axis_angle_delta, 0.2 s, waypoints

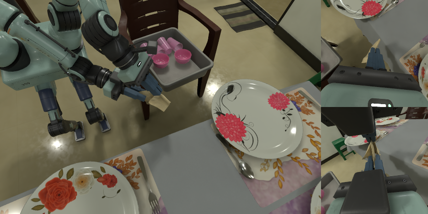R 391 348 833, 65 73 -21, 74 -67 0, 9. L 424 383 886, 41 46 -79, 70 -71 -5, 2. Camera 715 265 1333, -45 21 -87, 38 92 2

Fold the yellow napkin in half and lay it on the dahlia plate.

right position: 0.2 0.2 -1.2; rotation: -0.79 0.61 0.00 4.5; gripper: 1.0
left rotation: -0.89 -0.29 0.34 0.1; gripper: 0.0
